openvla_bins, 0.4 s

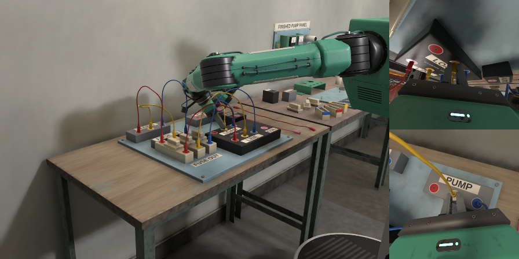R 67 -85 1698, -58 69 42, 27 -32 91, 11. L 112 -19 1507, 56 78 30, -2 -35 94, 11. Base. Camera 558, 2 -94 -34

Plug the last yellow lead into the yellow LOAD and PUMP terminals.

128 127 127 128 128 128 1 128 127 127 128 128 128 0 128 128 128
